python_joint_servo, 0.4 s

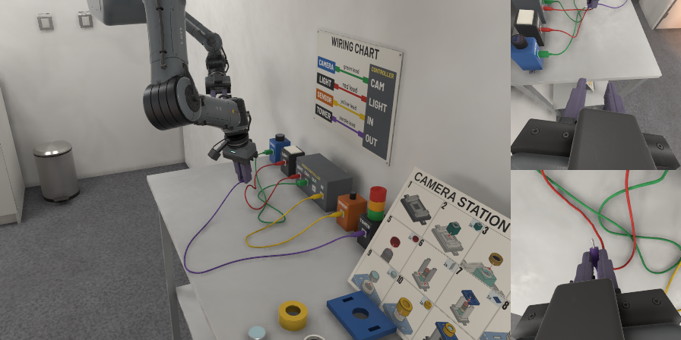R joints -18 38 -35 112 -24 -59 45, 249 -182 76, 20 10 -97, 45 -89 0, 12. L joints 52 58 -95 88 -44 37 7, 334 215 182, -25 -78 -57, -95 31 0, 30. Torso joints 693. Base. Camera -268 -1335 685, 39 82 -42, 90 -44 -1
right.servo_j([-0.320, 0.662, -0.608, 1.954, -0.426, -1.027, 0.786])
right.gripper.move(0.012)
left.servo_j([0.903, 1.012, -1.659, 1.533, -0.768, 0.650, 0.129])
left.gripper.move(0.030)
torso.move(0.693)
base.move(0.000, 0.000, 0.000)

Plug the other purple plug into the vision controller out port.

right.servo_j([-0.272, 0.537, -0.297, 1.797, -0.627, -1.044, 1.072])
right.gripper.move(0.000)
left.servo_j([0.902, 1.009, -1.661, 1.528, -0.768, 0.652, 0.126])
torso.move(0.694)
